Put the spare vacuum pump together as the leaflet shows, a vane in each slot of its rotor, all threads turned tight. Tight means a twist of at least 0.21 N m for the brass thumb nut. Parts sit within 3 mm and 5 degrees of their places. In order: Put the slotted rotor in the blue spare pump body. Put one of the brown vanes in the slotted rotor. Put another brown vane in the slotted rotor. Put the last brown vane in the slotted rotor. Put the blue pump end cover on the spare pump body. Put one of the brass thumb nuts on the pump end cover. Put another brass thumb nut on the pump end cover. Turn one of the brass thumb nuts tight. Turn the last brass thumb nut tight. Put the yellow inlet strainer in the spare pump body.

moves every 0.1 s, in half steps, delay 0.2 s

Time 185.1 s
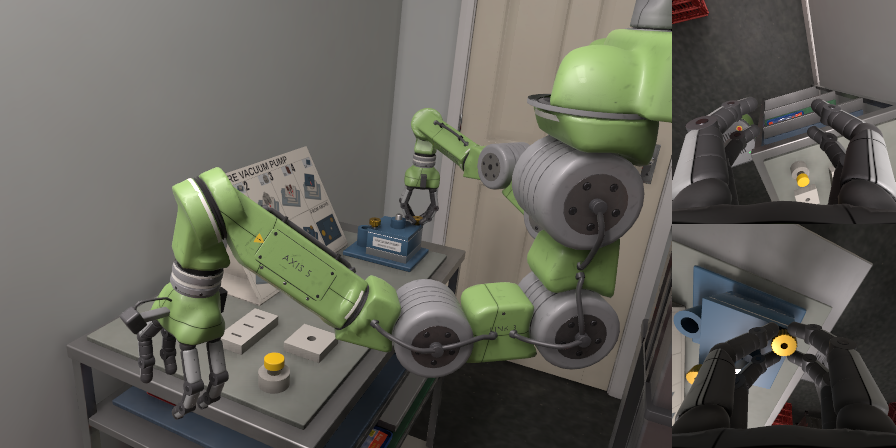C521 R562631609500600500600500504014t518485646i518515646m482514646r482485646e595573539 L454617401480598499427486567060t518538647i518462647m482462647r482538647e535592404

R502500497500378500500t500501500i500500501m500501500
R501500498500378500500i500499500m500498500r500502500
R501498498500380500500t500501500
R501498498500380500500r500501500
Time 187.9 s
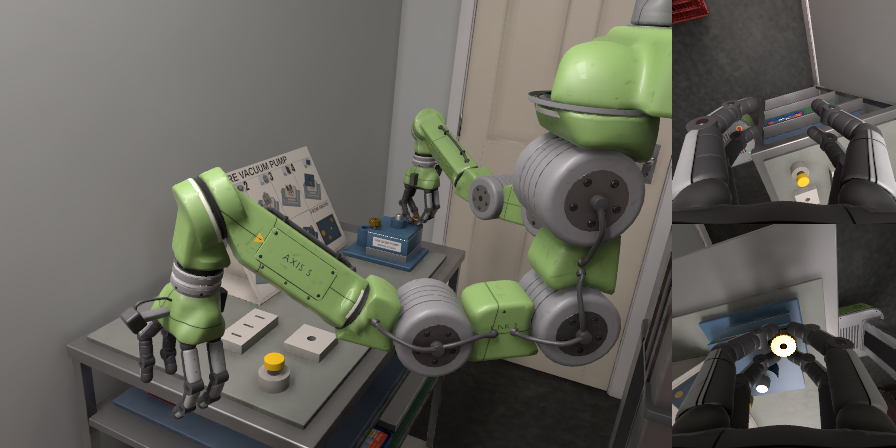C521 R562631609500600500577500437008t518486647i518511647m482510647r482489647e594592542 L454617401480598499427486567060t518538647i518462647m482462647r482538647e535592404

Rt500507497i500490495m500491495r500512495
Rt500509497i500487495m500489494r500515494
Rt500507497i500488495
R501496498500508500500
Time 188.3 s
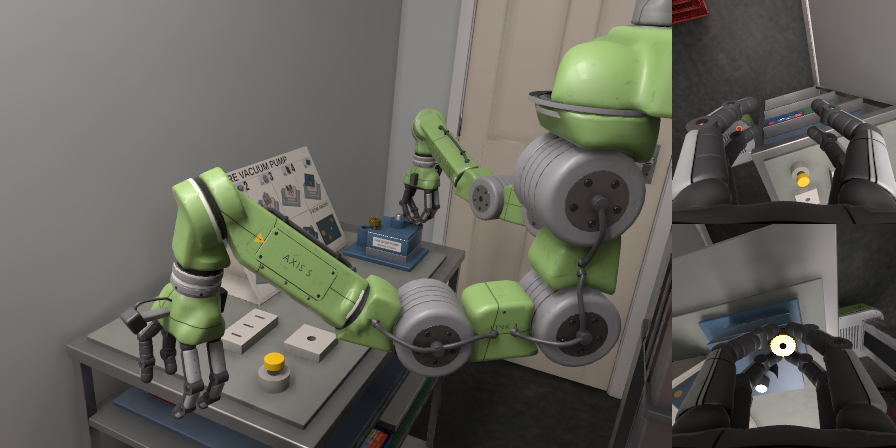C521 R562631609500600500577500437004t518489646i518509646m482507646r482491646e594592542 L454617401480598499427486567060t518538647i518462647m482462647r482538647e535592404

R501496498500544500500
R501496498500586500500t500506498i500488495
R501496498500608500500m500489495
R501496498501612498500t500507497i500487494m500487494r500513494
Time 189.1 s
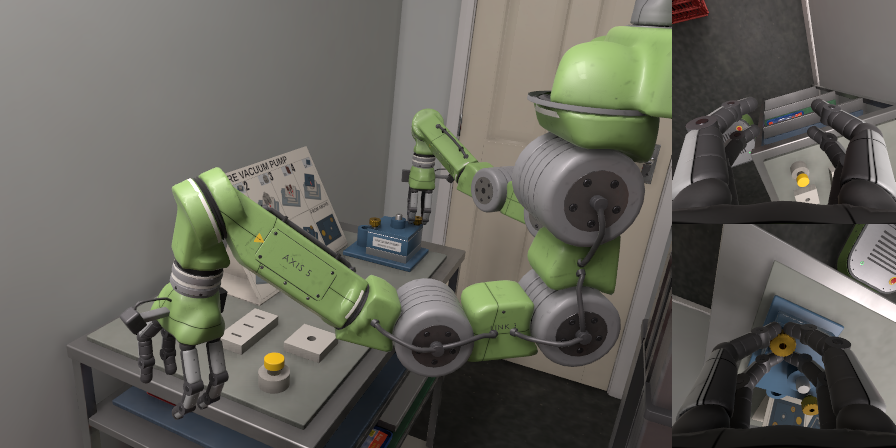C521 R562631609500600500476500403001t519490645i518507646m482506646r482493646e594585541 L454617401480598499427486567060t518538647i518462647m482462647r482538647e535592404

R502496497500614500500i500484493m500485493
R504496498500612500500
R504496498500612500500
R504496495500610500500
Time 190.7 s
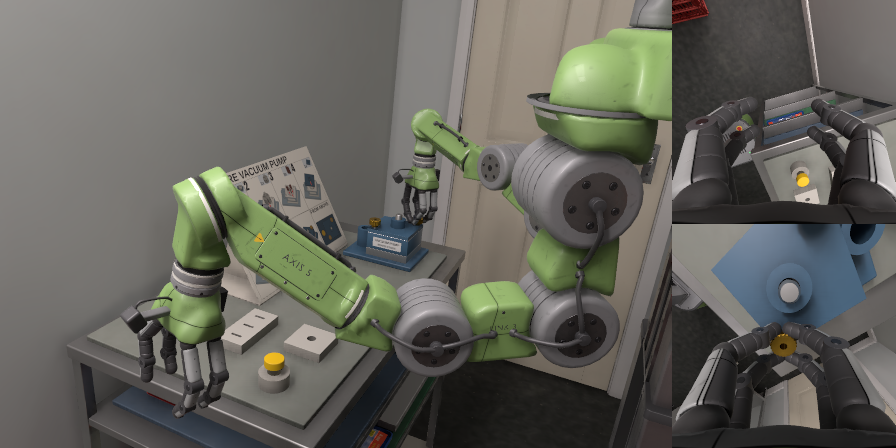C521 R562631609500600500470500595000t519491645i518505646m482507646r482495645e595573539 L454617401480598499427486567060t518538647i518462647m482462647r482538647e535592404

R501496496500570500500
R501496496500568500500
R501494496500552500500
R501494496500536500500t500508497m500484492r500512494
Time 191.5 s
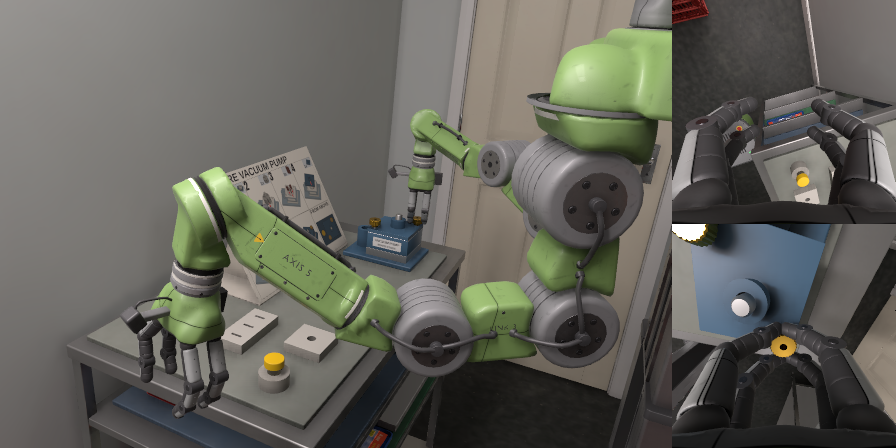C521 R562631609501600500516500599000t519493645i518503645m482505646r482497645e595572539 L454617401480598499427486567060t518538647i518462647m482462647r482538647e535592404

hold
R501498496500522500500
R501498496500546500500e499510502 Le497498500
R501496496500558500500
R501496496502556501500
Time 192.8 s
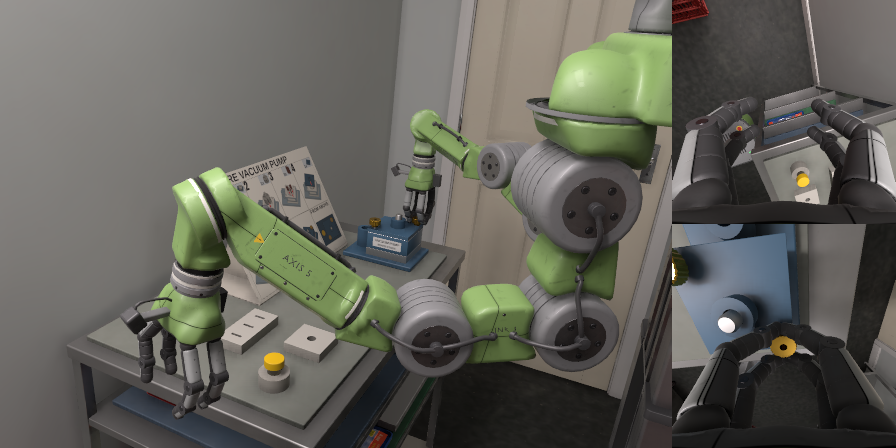C521 R562631609501600500553499585000t520492645i518502645m482507646r482500644e595573539 L454617401480598499427486567060t518538647i518462647m482462647r482538647e535592404

Rt500498500i500504500m500502500r500496500
Rt499493500i500510501m500507500r500488501
Rt499490501i500516502m500510500r500481502
Rt499491501i500519503m500511500r500477503
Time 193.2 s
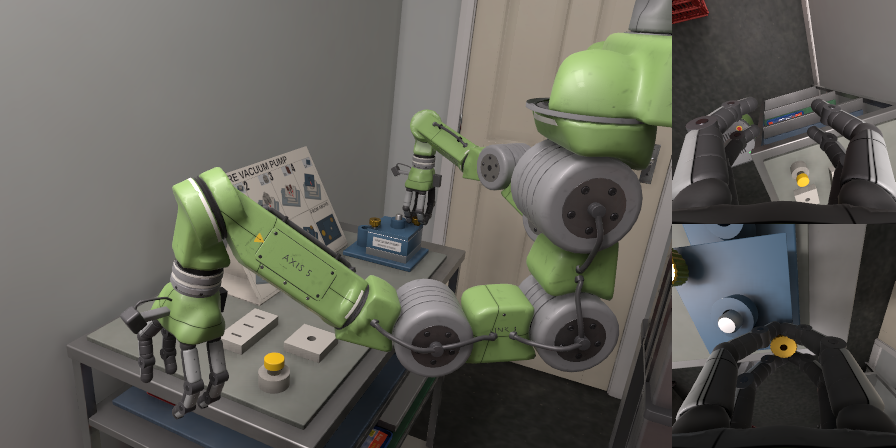C521 R562632609501600500554500584000t520490645i518502644m482509646r482500643e595574539 L454617401480598499427486567060t518538647i518462647m482462647r482538647e535592404

Rt499496501i500522504m500506500r500474505
R501490496t499496502i500525506m500501500r500472506
Ri500528507r500470507
Ri500516503
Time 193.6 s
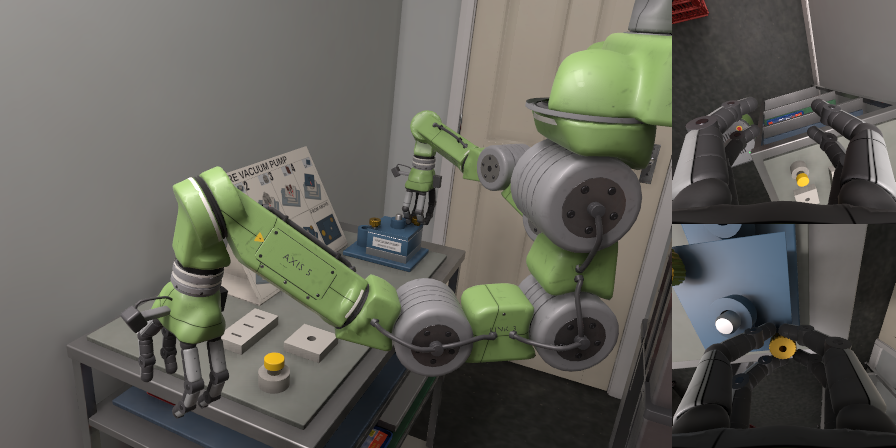C521 R563632609501600500554500584015t519482646i518513645m482519646r482489644e595574539 L454617402480598499427486567060t518538647i518462647m482462647r482538647e535592404

R500500497500492500500t500502500i500497500m500499500r500503500
R500500500500472500500i500490499m500498500r500512499
R501500498500456500500t500503500i500489499r500513499
R501500496500452500500
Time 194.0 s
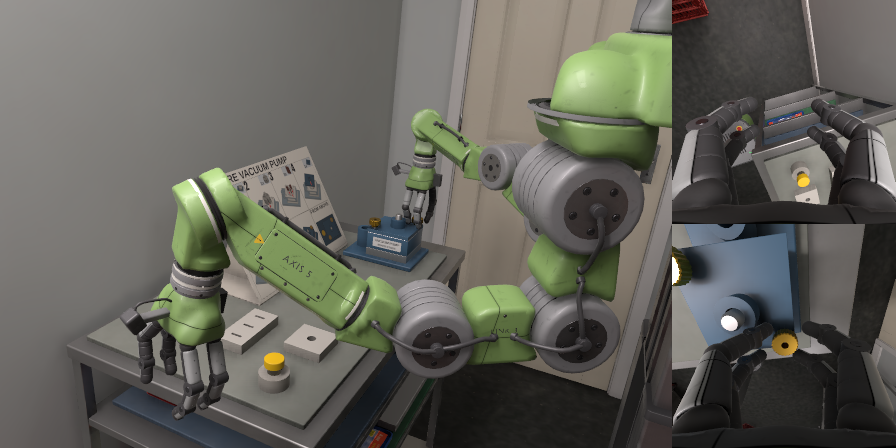C521 R562631608500600501550499586028t518482647i518526648m482518646r482473648e595574539 L454617401480598499427486567060t518538647i518462647m482462647r482538647e535592404

R501498496500462500500
Re496534509
Re496532509
hold
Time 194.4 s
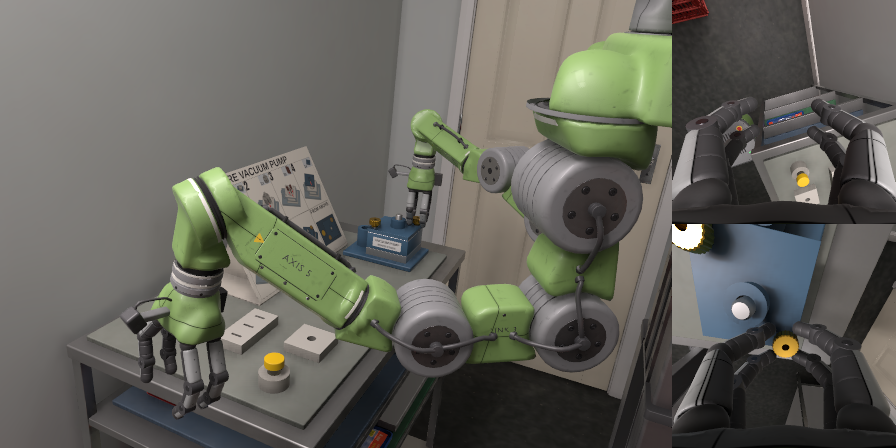C521 R562631608500600501523499597017t518484647i518517647m482516646r482483647e595575538 L454617401480598499427486567060t518538647i518462647m482462647r482538647e535592404

hold
R501488498
R501474498
R501462498
R501458498500494500500t500497500i500502500m500503501r500498500
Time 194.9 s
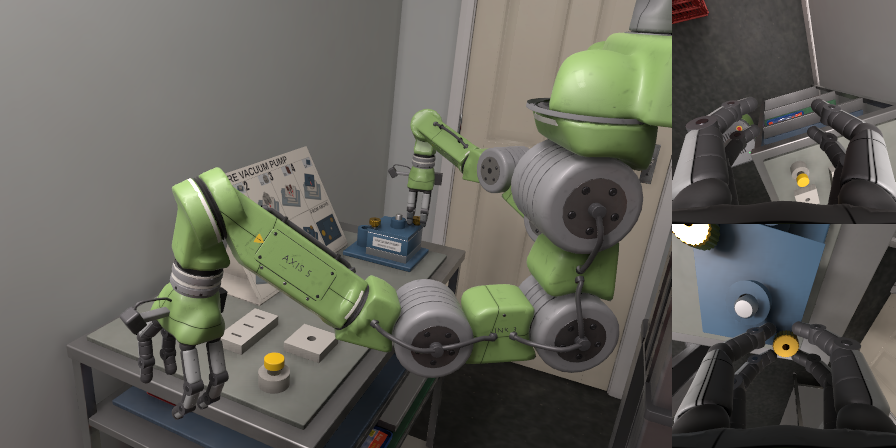C521 R562629608500600500523499597017t518484647i518517647m482516646r482483647e595574539 L454617401480598499427486567060t518538647i518462647m482462647r482538647e535592404

R500464497500464500500t500495500i500504500m500505501r500496500
R495470496500432500500
R489476495500410500500m500503500
R483478493500400500500
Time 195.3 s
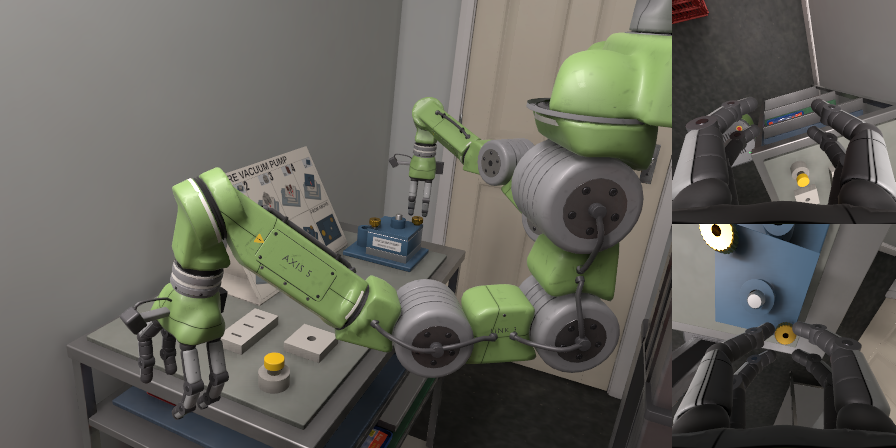C521 R561622608500600501499499600024t518480647i518520647m482520647r482480647e595571539 L454617401480598499427486567060t518538647i518462647m482462647r482538647e535592404

R479480492498398499500
R477482491498396499500
R475486489500396500500
R474488491499396502500
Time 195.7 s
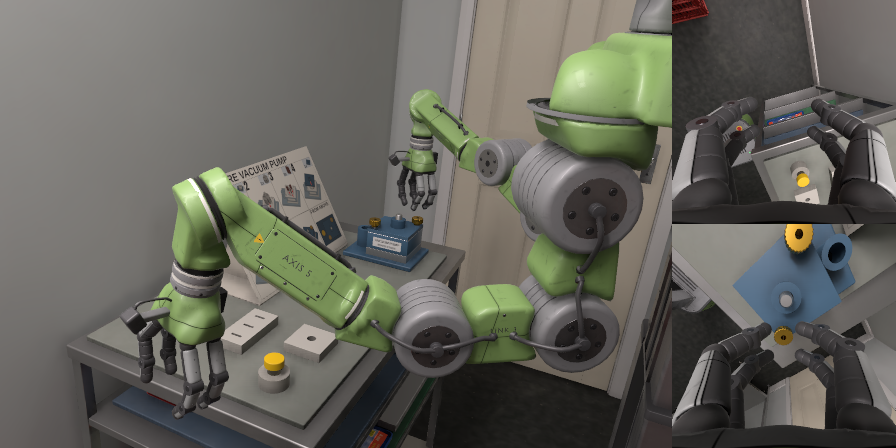C521 R558618607500600500440500580026t518479647i518521647m482521647r482479647e592571540 L454617401480598499427486567060t518538647i518462647m482462647r482538647e535592404

R474490491500398500500
R473490490500398500500
R473490490500396500500
R473492490500396500500
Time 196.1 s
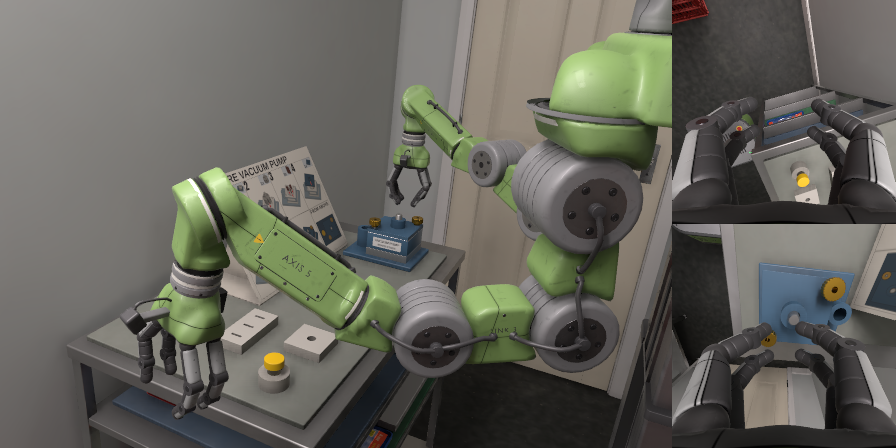C521 R551616605500600500400500507026t518479647i518521647m482521647r482479647e589573541 L454617401480598499427486567060t518538647i518462647m482462647r482538647e535592404

R474494488500398500500e483502503
R474492488500398500500e484496501
R473492490500398500500e484496501
R473496490499396502500e483498503
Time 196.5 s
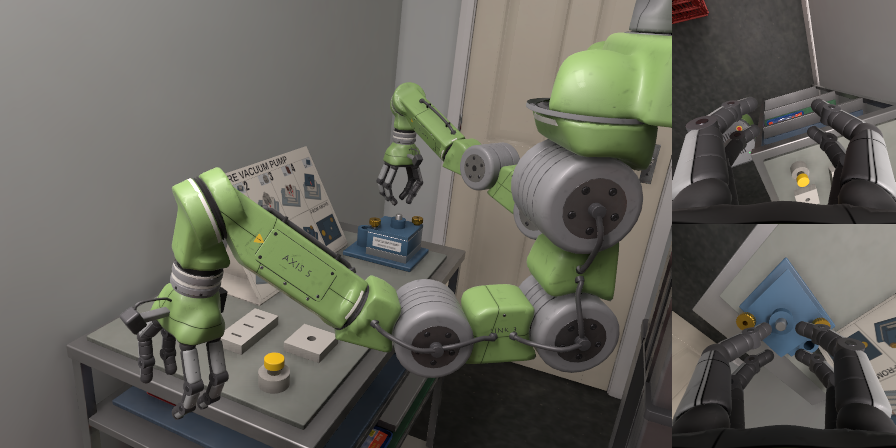C521 R546614603500600500416500445026t518479647i518521647m482521647r482479647e586574541 L454617401480598499427486567060t518538647i518462647m482462647r482538647e535592404

R473496490499396502500e484498501
R473496490502396501500e484498501
R473498490502396501500e484498498
R475502489502398501500
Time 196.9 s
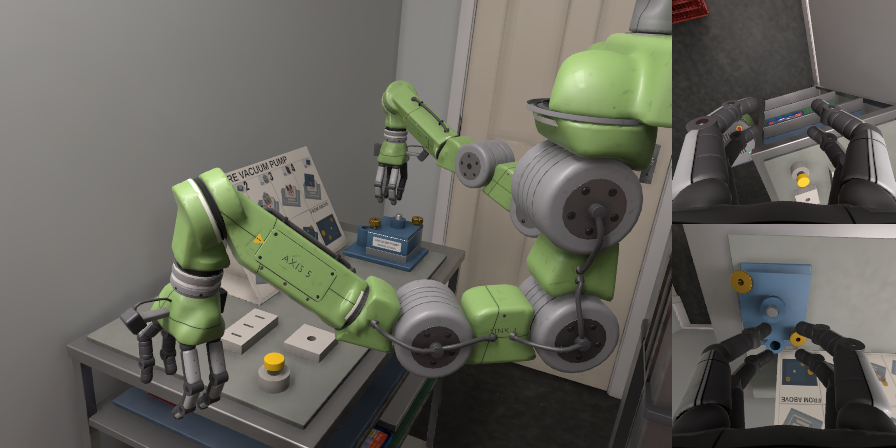C521 R540614602500600500477500403026t518479647i518521647m482521647r482479647e582573541 L454617401480598499427486567060t518538647i518462647m482462647r482538647e535592404

R475508489500398500500e484506501
R479512492500402500500e486504499
R486514495502414501500
R494518495502430501500
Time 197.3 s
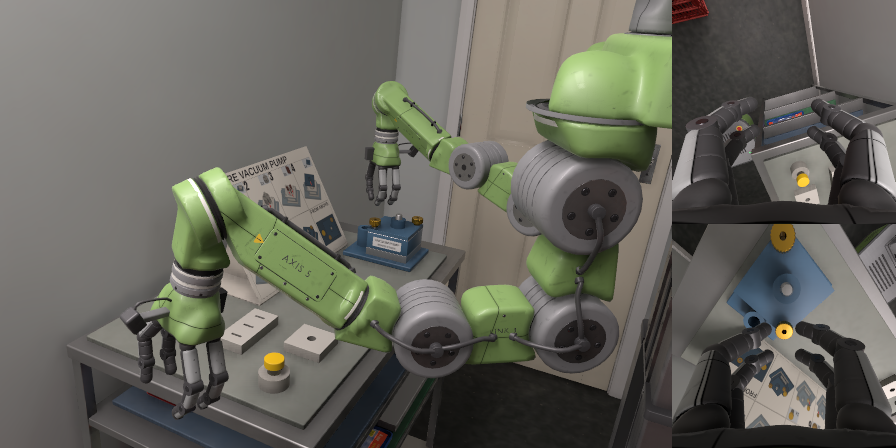C521 R533615600500600500556500417026t518479647i518521647m482521647r482479647e579574541 L454617401480598499427486567060t518538647i518462647m482462647r482538647e535592404

R498522496500458500500
R501522498
R503514500
hold
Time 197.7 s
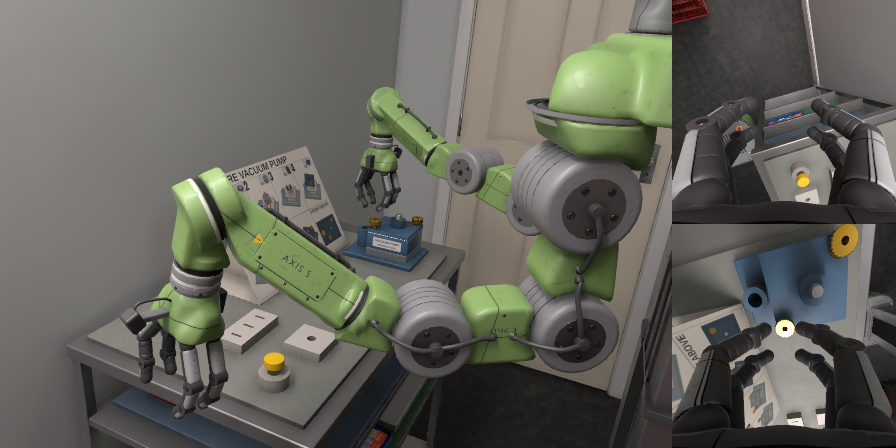C521 R532619599500600500580500440026t518479647i518521647m482521647r482479647e579578541 L454617401480598499427486567060t518538647i518462647m482462647r482538647e535592404

hold
hold
R502506497
R502514497500498500500
R502520497500496500500
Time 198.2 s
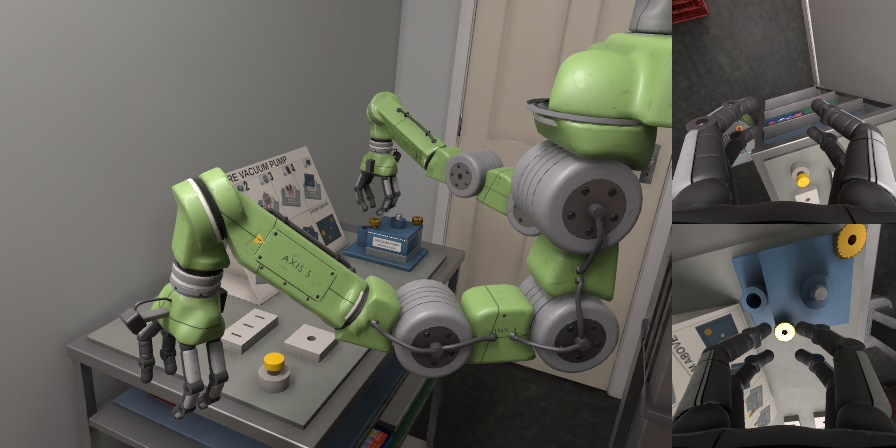C521 R532621600500600500580500439026t518479647i518521647m482521647r482479647e579579541 L454617401480598499427486567060t518538647i518462647m482462647r482538647e535592404

R502520497
R502522497
R501520498t500503500i500497500m500497500r500503500
R503520500t500505500i500495500m500494500r500505500
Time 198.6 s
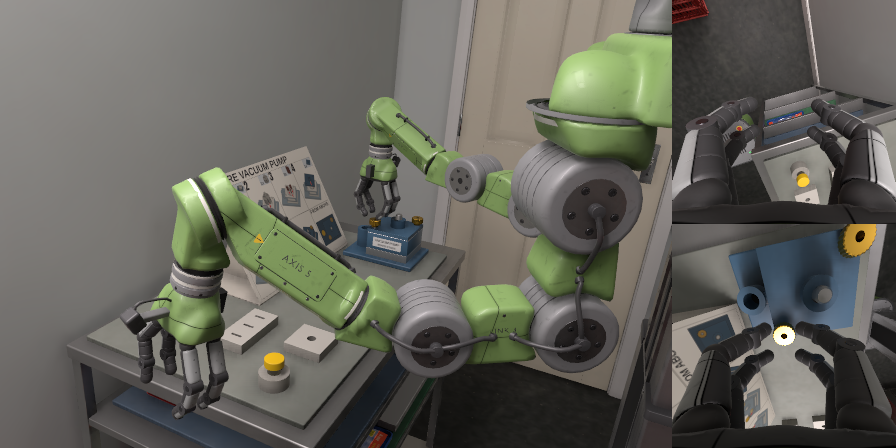C521 R532625599500600500581500441026t518479647i518521647m482521647r482479647e579582541 L454617401480598499427486567060t518538647i518462647m482462647r482538647e535592404

R504518498t500505500i500495500r500505500
R501510498t500505500i500495500m500494500r500505500
R501504498t500505500i500495500m500494500r500505500
Rt500505500i500495500m500494500r500505500
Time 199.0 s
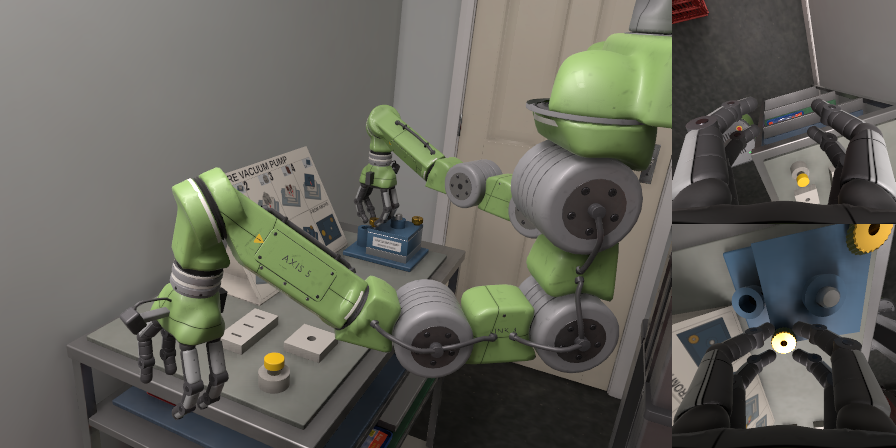C521 R532630599500600500581500441016t518484647i518516647m482515647r482484647e579585540 L454617401480598499427486567060t518538647i518462647m482462647r482538647e535592404

Rt500505500i500494500m500494500r500506500
Rt500500499i500499500m500494500r500506500
Rm500494499r500506499
Rt500504498i500495498m500496498r500503498
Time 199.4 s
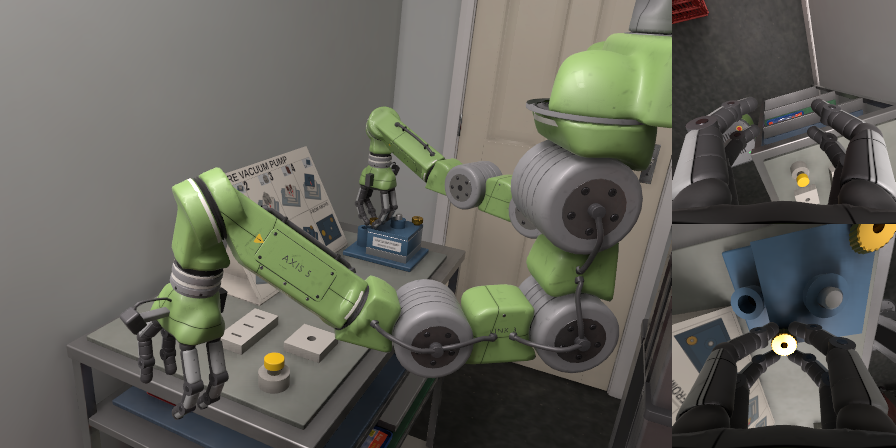C521 R532630599500600500581500441009t518488647i518513647m482511647r482489647e579585540 L454617401480598499427486567060t518538647i518462647m482462647r482538647e535592404

Rt500509497i500489496m500493496r500507496
Rt500512497i500485494m500490495r500510495
hold
Rt500509497
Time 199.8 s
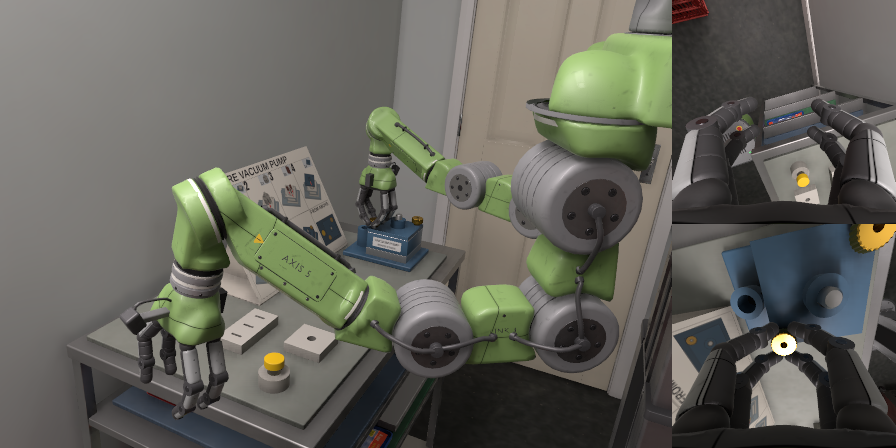C521 R532630599500600500581500441007t518488646i518511647m482507646r482492646e579585540 L454617401480598499427486567060t518538647i518462647m482462647r482538647e535592404

Rm500490496r500509496
R501496498500508500500
R501496498500548500500
R501498498500594500500
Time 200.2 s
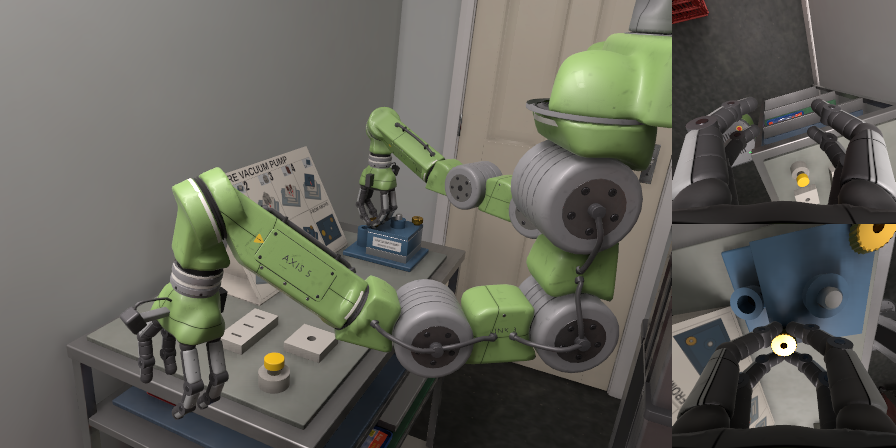C521 R532630599500600500579500439003t519491646i518510646m482506646r482493645e579585540 L454617401480598499427486567060t518538647i518462647m482462647r482538647e535592404

R501498498500618500500
R501496498500624500500t499508496i500487494m500489494r500511495
R501496498500624500500t499509495i500485493m500487493r500512494
R503498500500624500500t499510495i500484492m500486492r500514493
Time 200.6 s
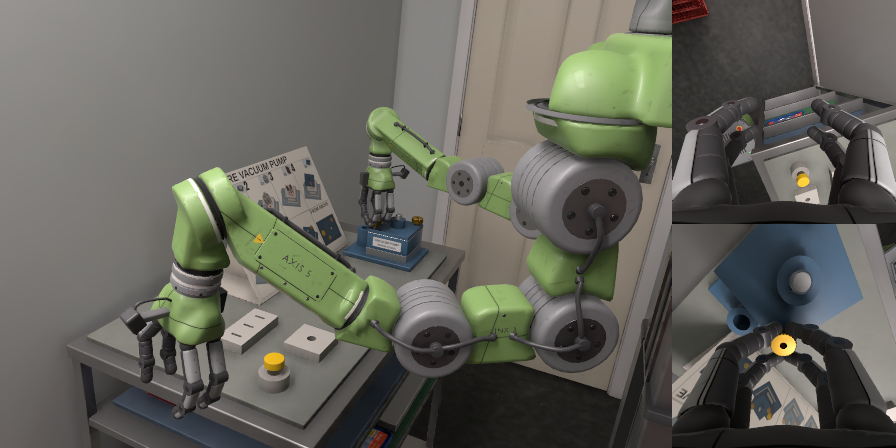C521 R532630599500600500515500401002t519491646i518509646m482506646r482493645e580580540 L454617401480598499427486567060t518538647i518462647m482462647r482538647e535592404

R504496498500624500500m500486493e501488498
R504496498500622500500
R502496497500622500500i500485493
R502496497500624500500
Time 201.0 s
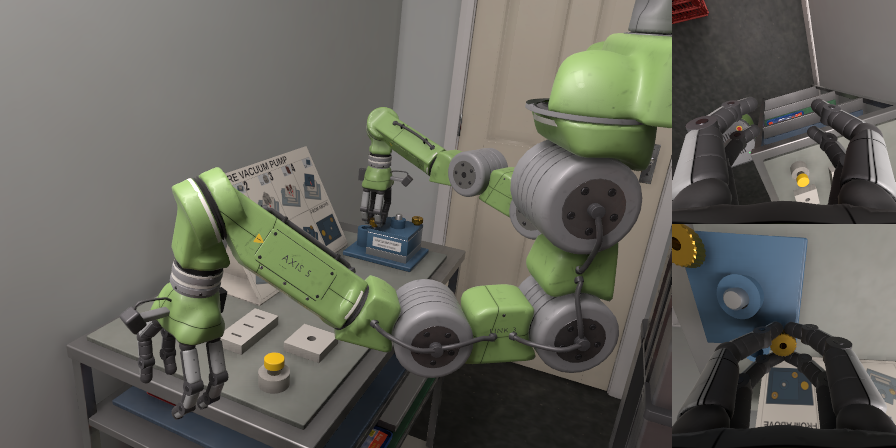C521 R532630599500600500441500419001t519492646i518508646m482505645r482493645e580577539 L454617401480598499427486567060t518538647i518462647m482462647r482538647e535593404

R502496497500624500500
R504496495500624500500
R504496495500622500500
R504496495500624500500
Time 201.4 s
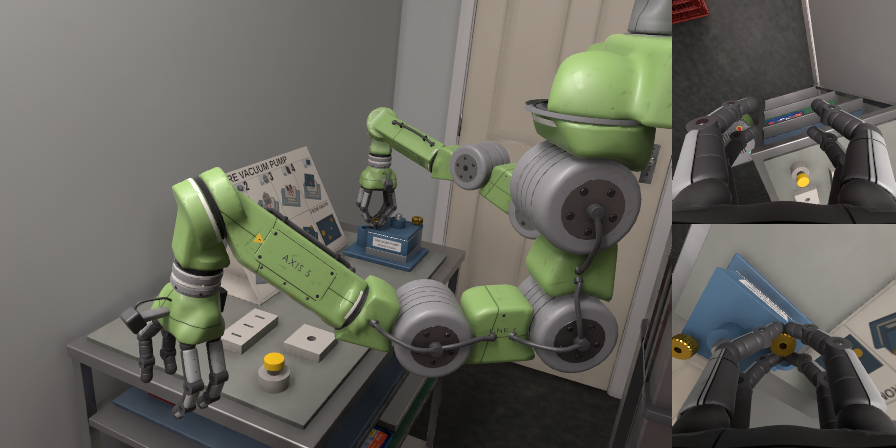C521 R532630600500600500400500506001t519492646i518509646m482506645r482493645e581572539 L454617401480598499427486567060t518538647i518462647m482462647r482538647e535592404

R502496494500624500500
R502496494500624500500
R501496496500622500500
R501496496499624502500
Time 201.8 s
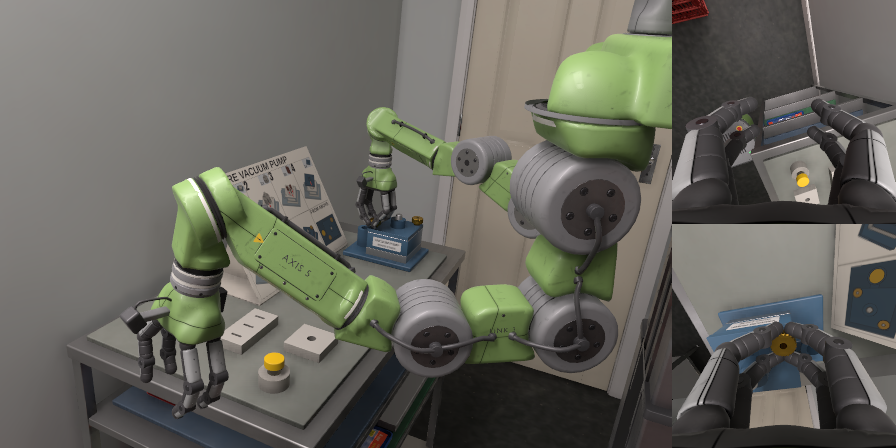C521 R533630600500600500433500575001t519492646i518509646m482506645r482493645e581571538 L454617401480598499427486567060t518538647i518462647m482462647r482538647e535592404

R501496496499624502500
R501496496500622500500
R499496494500622500500
R499496494500624500500
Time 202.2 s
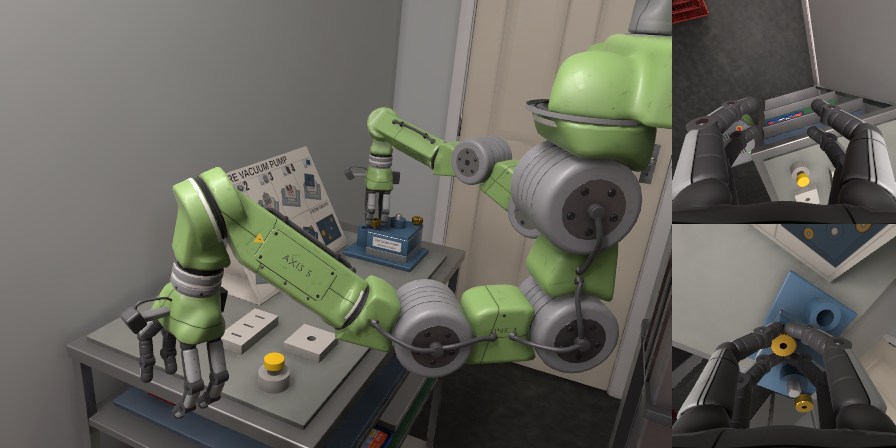C521 R533630600500600500516500599001t519492646i518509646m482506645r482493645e581571539 L454617401480598499427486567060t518538647i518462647m482462647r482538647e535592404

R500496497500624500500
R500496497500614500500
R500496497500574500500
Re498544503
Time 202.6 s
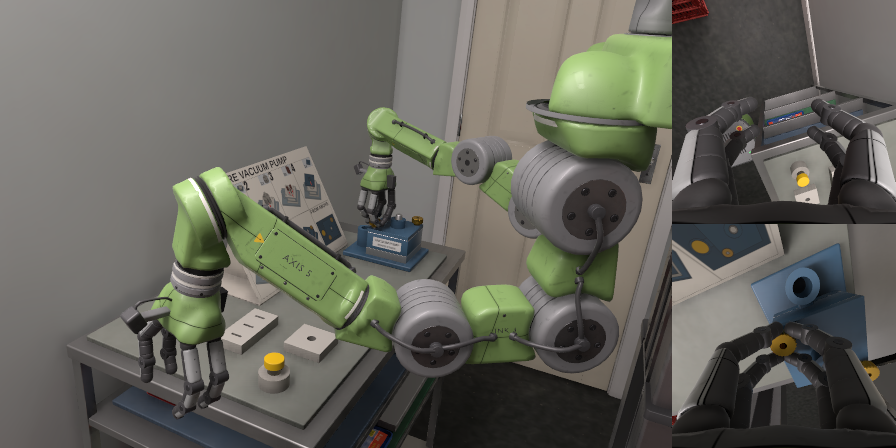C521 R533630599500600500587500550001t519492646i518509646m482506645r482493645e581571539 L454617401480598499427486567060t518538647i518462647m482462647r482538647e535592404

Re498546503
R500496497502500501500
hold
hold
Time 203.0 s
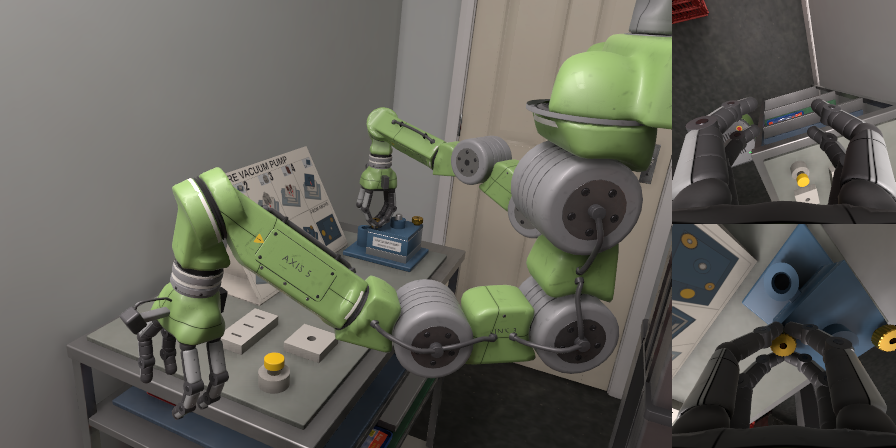C521 R533630599500600500596500529001t519492646i518509646m482506645r482493645e581571539 L454617401480598499427486567060t518538647i518462647m482462647r482538647e535592404

Rr500513494
Rt499505497i500490495m500492495r500508496
Rt499497500i500500499m500503500r500498500
R500496497500490500500t499492501i500507500m500510501r500491501
R500496497500450500500t499492501i500508500m500511501r500490501
R500496497500408500500t499492501m500511501r500489501
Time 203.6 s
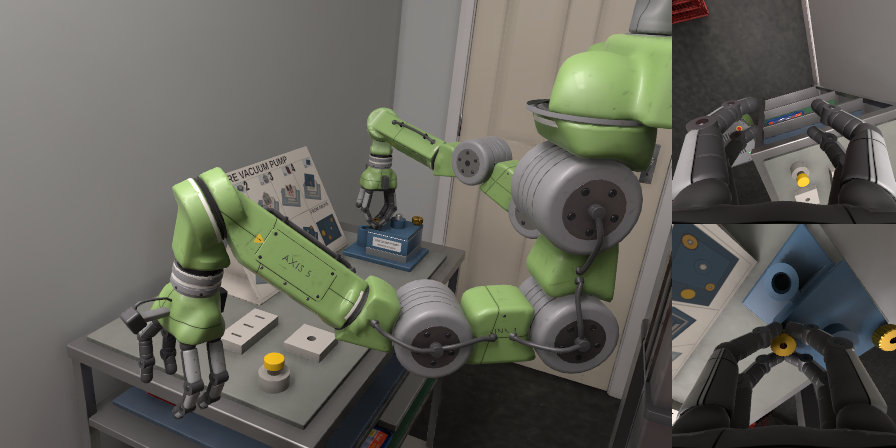C521 R533630599500600500594500535009t519487646i518513646m482510646r482490645e581571538 L454617401480598499427486567060t518538647i518462647m482462647r482538647e535592404

R501498498500386500500t500497501i500504501m500507501r500494501
R503500500500380500500i500501500m500502500r500498500
R503500500500380500500t500501500m500499500r500501500
R504500498500380500500i500499500m500498500
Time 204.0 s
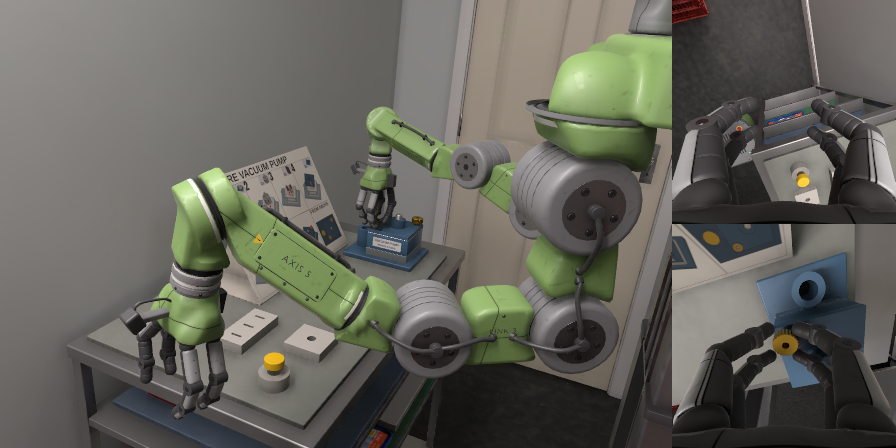C521 R532630599500600500549500587019t518482647i518518647m482519647r482482646e581574539 L454617401480598499427486567060t518538647i518462647m482462647r482538647e535592404

R504498498500380500500
R501498498500380500500
R501498498500380500500
R501498498500380500500
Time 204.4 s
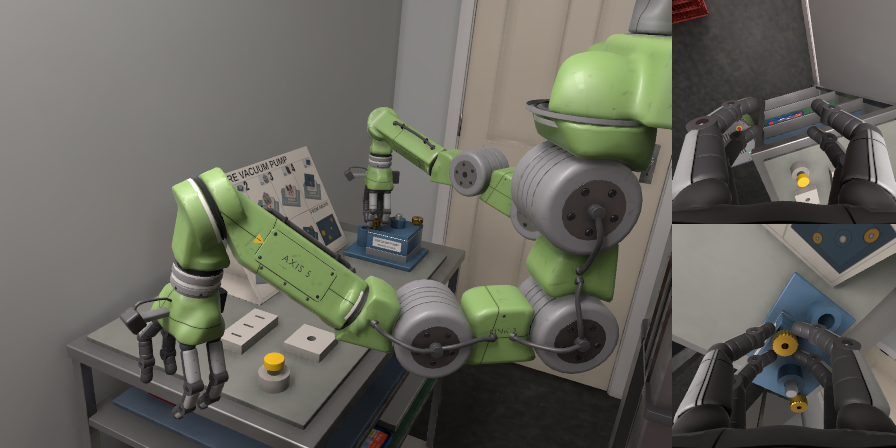C521 R533630599500600500465500594018t518483647i518517647m482517647r482483646e580578539 L454617401480598499427486567060t518538647i518462647m482462647r482538647e535592404

R503498500500382500500
R501498498500382500500
R501498498500380500500
R501498498500380500500
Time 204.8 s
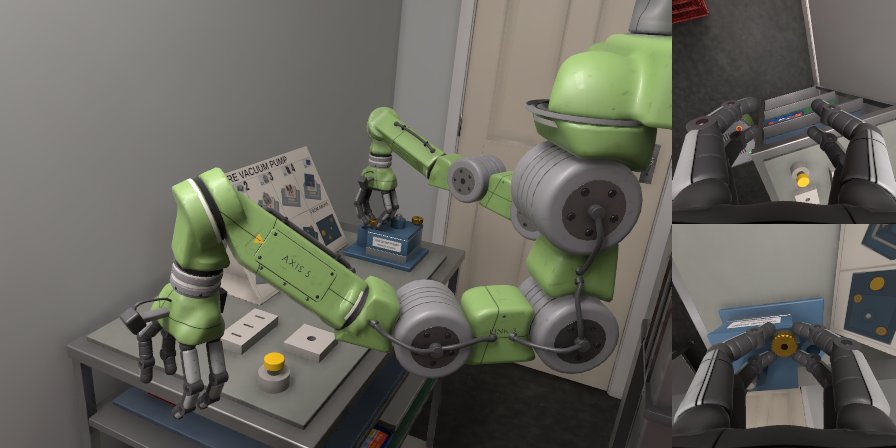C521 R532630599500600500406500535017t518483647i518517647m482517647r482483646e580582540 L454617401480598499427486567060t518538647i518462647m482462647r482538647e535592404

R503498500500380500500
R503498500500380500500
R501500498500380500500
R501500498500382500500
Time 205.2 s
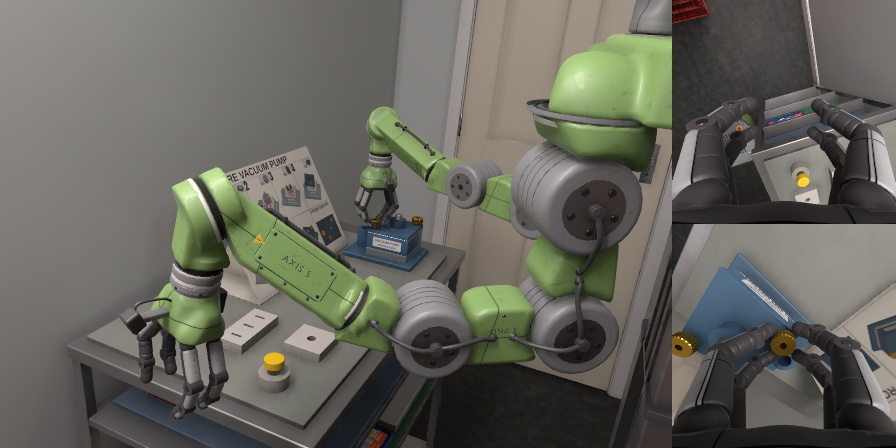C521 R533630599500600500419500441017t518483647i518517647m482517647r482483646e579585540 L454617401480598499427486567060t518538647i518462647m482462647r482538647e535592404

R501498498500382500500
R501498498502380501500
R502498497502380501500e497508500
R502498497500380500500e496500502
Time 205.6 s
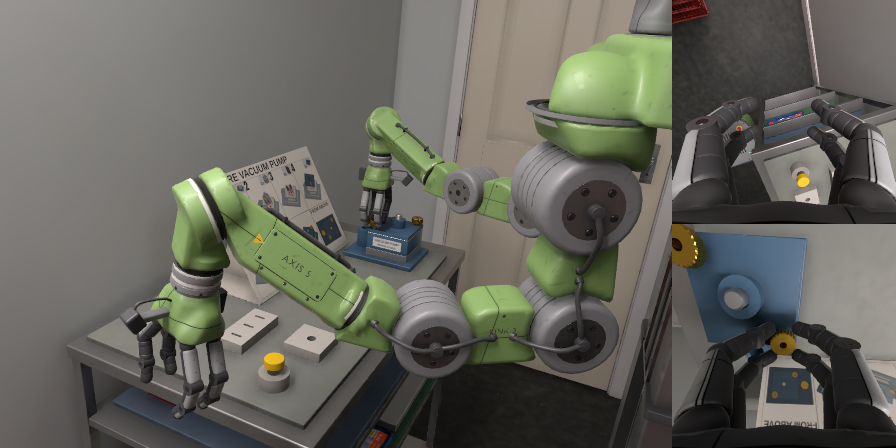C521 R532630599499600500492500400017t518483647i518517647m482517647r482483646e579589541 L454617401480598499427486567060t518538647i518462647m482462647r482538647e535592404

R503498500500382500500e497496500
R503500500500382500500t500503500i500497500m500497500r500502501
R501498498502380501500t500505500i500495500m500495500r500504501
R501498498502388501500t500505500i500495500m500495500r500504500
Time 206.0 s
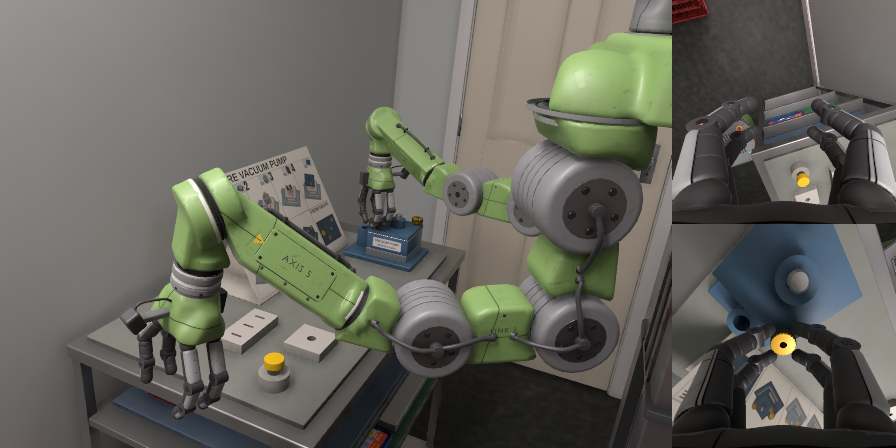C521 R532630599500600500562500422017t518484647i518516647m482516647r482484646e579589541 L454617401480598499427486567060t518538647i518462647m482462647r482538647e535592404

R501496498500428500500t500505500i500495500m500495500r500506500
Rt500500499i500500499m500495500r500506500
R502498497500496500500t500499500i500501500m500495500
R502498497502508501500m500494500r500506500
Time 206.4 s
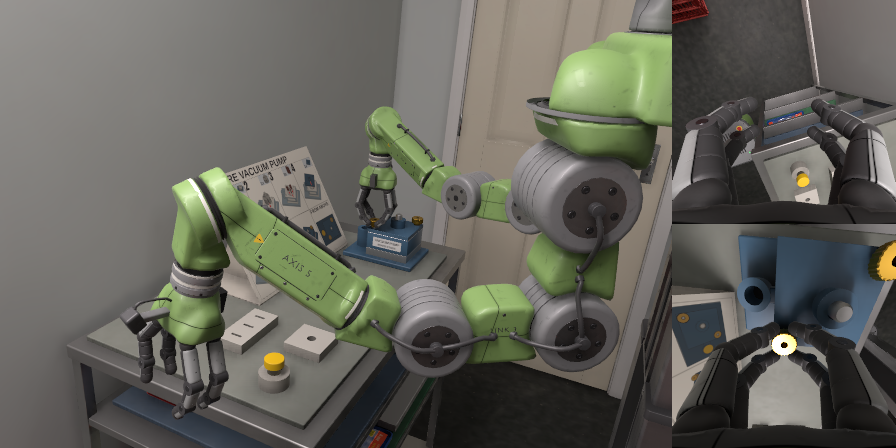C521 R532630599500600500594500465008t518489647i518512647m482511647r482489647e578591542 L454617401480598499427486567060t518538647i518462647m482462647r482538647e535592404

R501498498500546500500m500494499r500501499
R501498498500588500500t500504499i500494498m500493497r500507497
R501498498500612500500t500509496i500488495m500489494r500511494
R503498500500616500500t500510495i500486494m500487493r500513494
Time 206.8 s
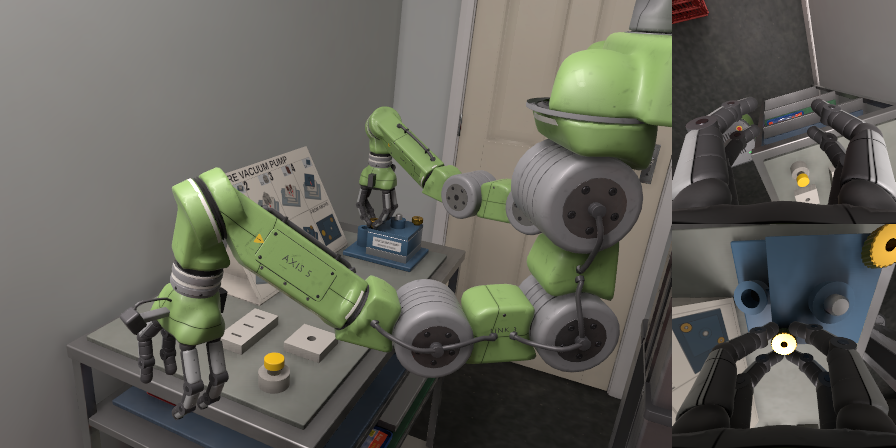C521 R532630599500600500578500438010t518487647i518513647m482508647r482492647e579590541 L454617401480598499427486567060t518538647i518462647m482462647r482538647e535592404

R503498500500616500500t500511495i500486494m500488493r500513494
R502498497500616500500i500485493m500486492r500515492
R502496497500616500500m500486493
R502496497500616500500
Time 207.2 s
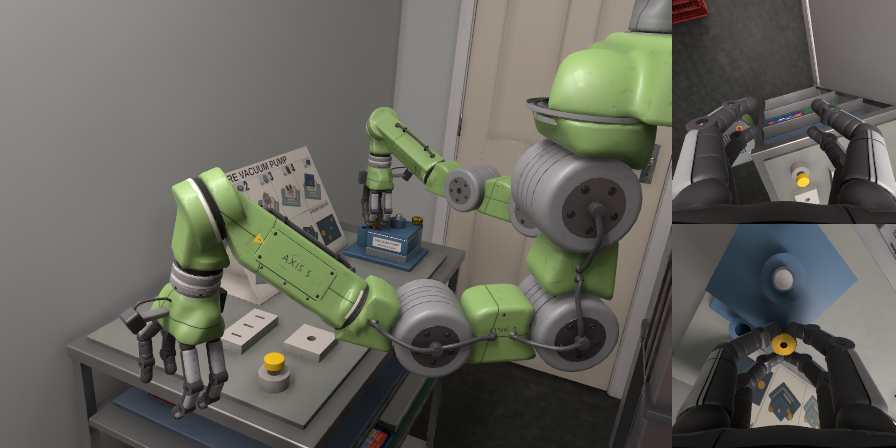C521 R532630599500600500495500400003t519490646i518509645m482506645r482494646e579586540 L454617401480598499427486567060t518538647i518462647m482462647r482538647e535592404

R503496500500616500500t499509496i500487494r500515493
R503496500500614500500
R504496498500616500500
R504496498500616500500
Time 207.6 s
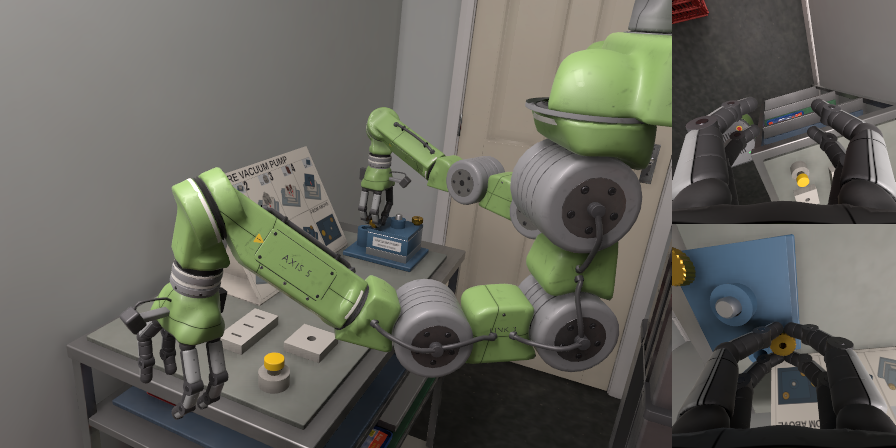C521 R532630599500600500430500429000t519492645i518508645m482506645r482494645e580581539 L454617401480598499427486567060t518538647i518462647m482462647r482538647e535592404

R502496497500616500500e499488502
R502496497500616500500
R502496497500616500500
R504496495499616502500
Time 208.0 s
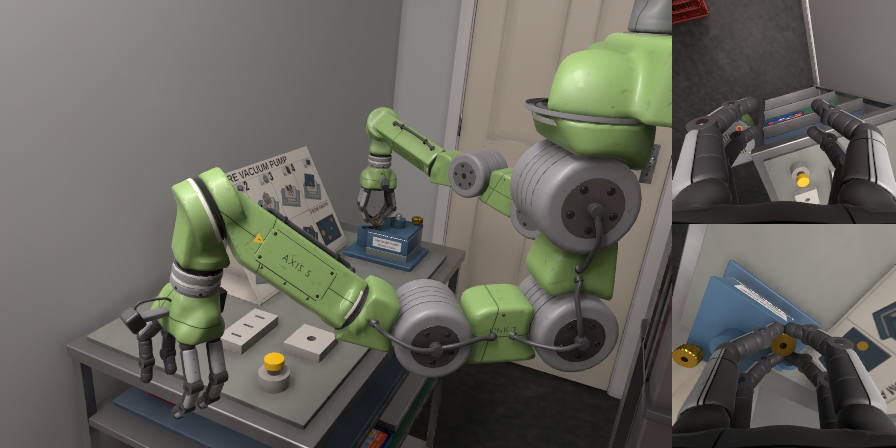C521 R532630599500600501400500505000t519493645i518508645m482506646r482494646e580577539 L454617401480598499427486567060t518538647i518462647m482462647r482538647e535592404

R504496495499614502500
R501496496500614500500
R501496496500616500500
R501496496500616500500
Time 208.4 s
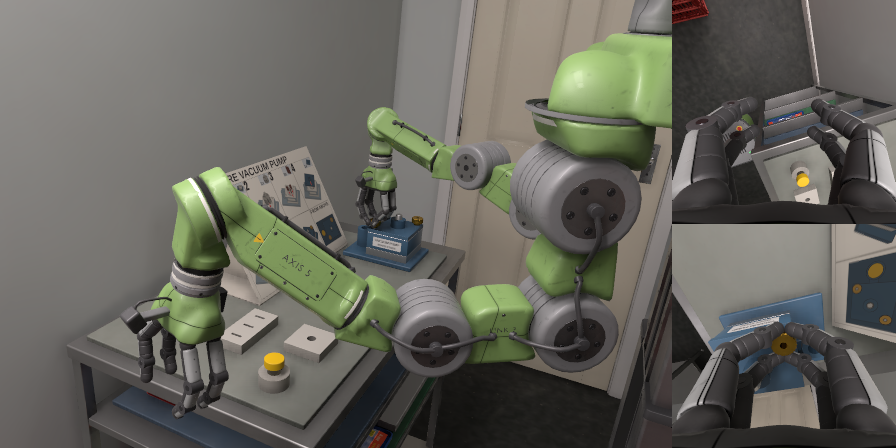C521 R533630600500600500436500577000t519493645i518509645m482505645r482495645e581572539 L454617401480598499427486567060t518538647i518462647m482462647r482538647e535592404

R501496496499616502500
R501496496500616500500
R501496496500616500500
R501496496500614500500
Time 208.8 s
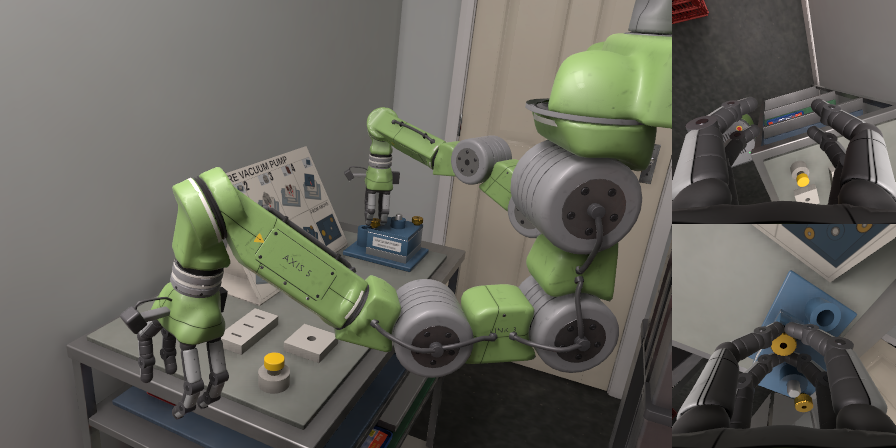C521 R533630599500600500515500599000t519493645i518509645m482505645r482495645e581571539 L454617401480598499427486567060t518538647i518462647m482462647r482538647e535592404

R500496497500616500500
R500496497500616500500
R500496497502616501500
R500496497502608501500
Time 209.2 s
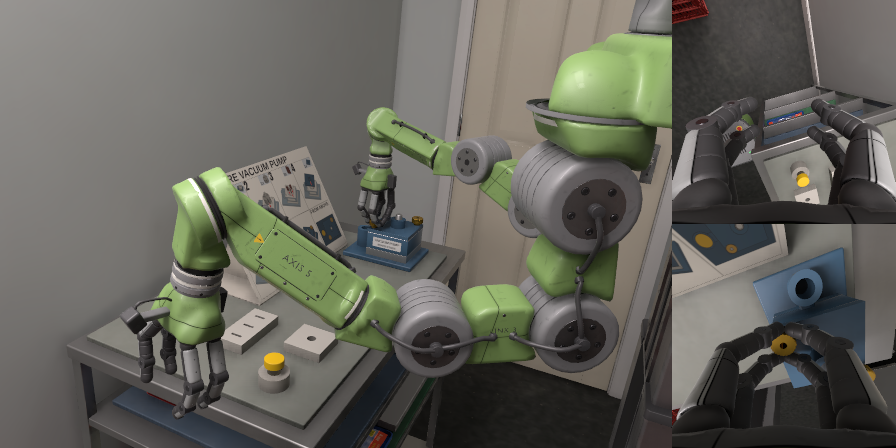C521 R533630599500600500583500555000t519493645i518509645m482505645r482495645e581571539 L454617401480598499427486567060t518538647i518462647m482462647r482538647e535592404

R500496497500570500500
hold
hold
hold
